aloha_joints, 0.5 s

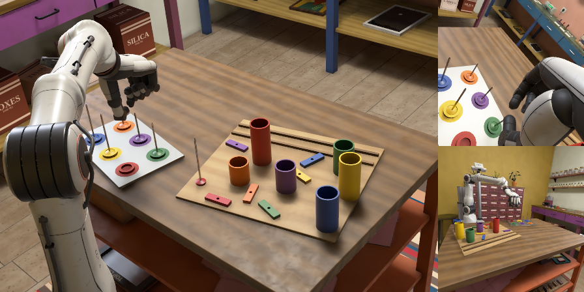R joints -39 -2 101 -34 51 18, 535 335 163, 7 3 -100, 95 30 8, 3, tips 24 49 155, 25 85 156, 9 62 105, -14 57 93, -30 55 84. Torso joints 351. Base. Camera -312 -599 902, 64 51 -57, 57 -82 -10
[-0.675, -0.031, 1.764, -0.586, 0.883, 0.320, 0.02, 0.024, 0.049, 0.155, 0.025, 0.085, 0.156, 0.009, 0.062, 0.105, -0.014, 0.057, 0.093, -0.030, 0.055, 0.084, 0.351, 0.000, 0.000, 0.000]

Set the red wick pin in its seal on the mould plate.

[-0.420, -0.186, 1.915, -0.339, 0.823, -0.031, 0.02, 0.024, 0.049, 0.155, 0.026, 0.085, 0.156, 0.009, 0.062, 0.105, -0.014, 0.057, 0.093, -0.030, 0.055, 0.084, 0.351, 0.000, 0.000, 0.000]
